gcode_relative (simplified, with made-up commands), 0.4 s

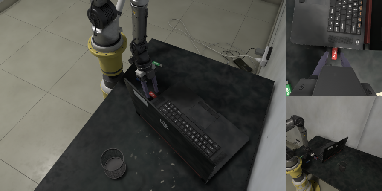R 255 -55 24, 33 -12 -94, -36 -93 0, 40. Camera 532 -625 886, -29 51 -81, 88 48 -1

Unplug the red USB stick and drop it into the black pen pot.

G91 G1 X0.0 Y0.0 Z0.0 A0.0 B0.0 C0.0 S0.0
